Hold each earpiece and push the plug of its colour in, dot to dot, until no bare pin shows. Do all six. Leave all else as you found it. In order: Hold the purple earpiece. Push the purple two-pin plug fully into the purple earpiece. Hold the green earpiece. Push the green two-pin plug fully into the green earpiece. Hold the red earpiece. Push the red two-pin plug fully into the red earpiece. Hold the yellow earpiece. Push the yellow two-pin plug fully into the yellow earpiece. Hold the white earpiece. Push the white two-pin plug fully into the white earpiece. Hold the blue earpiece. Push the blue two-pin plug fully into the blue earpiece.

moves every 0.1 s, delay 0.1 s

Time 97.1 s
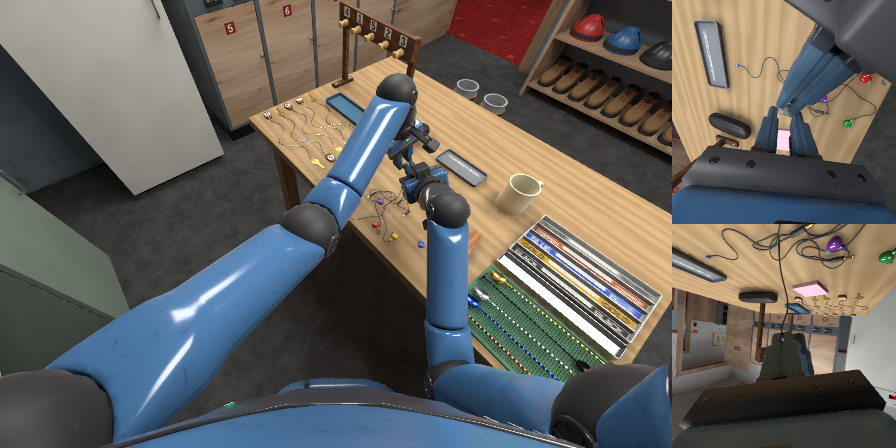C556 R546635389490542590407527477004e553651267 L544637395525595520419532450020e488601318

R500499500
hold
R499499500
hold
R499500501
R500501501
hold
R501500501
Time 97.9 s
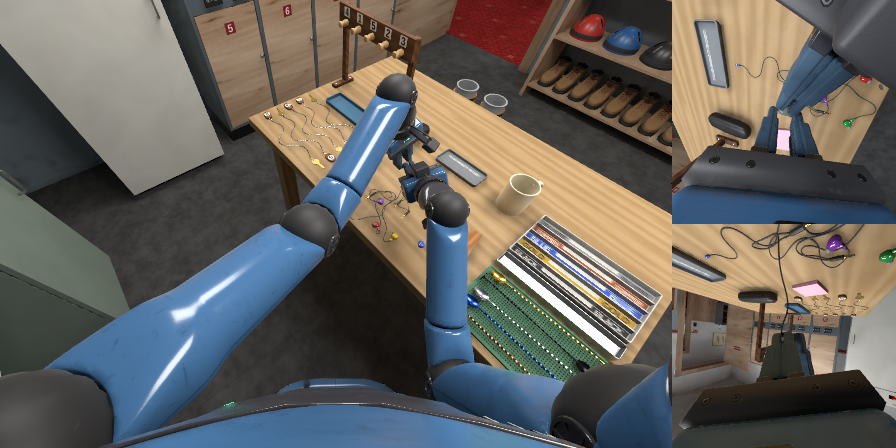C556 R546635389490542590407527477004e553651268 L544637395525595520419532450020e488601318

R501499501
R500499501
R499499501
hold
hold
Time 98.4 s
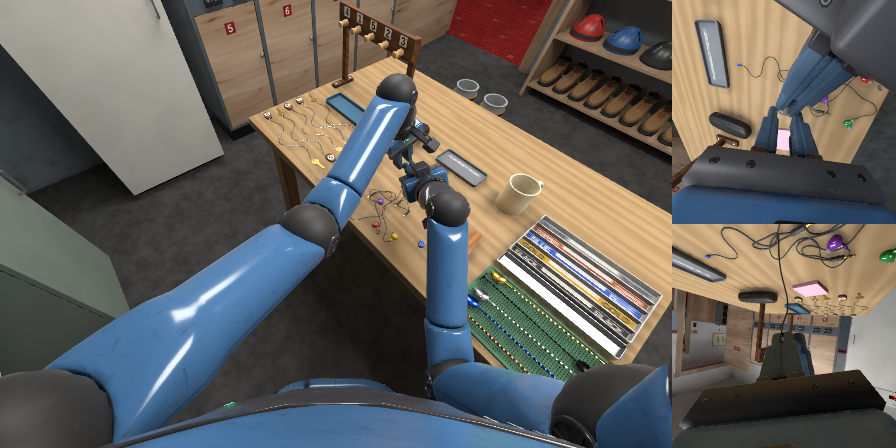C556 R546635390490542590407527477004e553651268 L544637395525595520419532450020e488601318

R499498502501499500500
R499497503
R498496505502499501500
R497495507504499501500
R497494509504499500500
